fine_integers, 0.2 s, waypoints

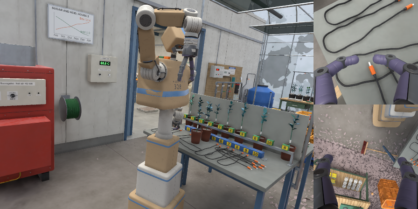R 274 -364 582, 0 0 -100, 0 100 0, 126, tips 0 -74 146, 0 74 147. L -115 360 73, -45 49 -75, 74 67 -1, 24, tips 0 21 130, 0 -20 131. Base. Camera 648 -1255 625, -49 85 -18, 85 52 9
27381,-36439,58190,-2,-31405,-23,12610,0,-7438,14612,0,7363,14674,-11538,36018,7308,-9952,-22370,-3682,2422,0,2081,13011,0,-2001,13058,0,0,0

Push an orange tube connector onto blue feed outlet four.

27368,-36522,58168,-3,-31412,-30,12610,0,-7436,14613,0,7360,14675,-9662,35366,4175,-9211,-21079,-4334,2403,0,2074,13012,0,-2028,13071,4,-1,-2
